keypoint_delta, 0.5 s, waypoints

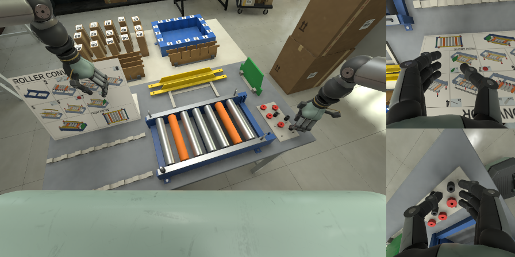R 498 616 383, 0 100 0, -33 0 -94, 33, tips 0 -26 145, 23 24 147, 0 25 147, -23 23 146. L -400 465 447, 0 100 0, -98 0 -18, 38, tips 0 29 145, 23 -27 147, 0 -27 147, -23 -27 146. Base. Head 0 60. Camera 680, 0 87 50, 100 0 0

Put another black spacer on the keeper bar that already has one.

R499529499497500490504500511t500507500i500493500m500493500r500493500 L499500500496501499505501501t500500500i500500500m500500500r500501500 B500500500 E503500
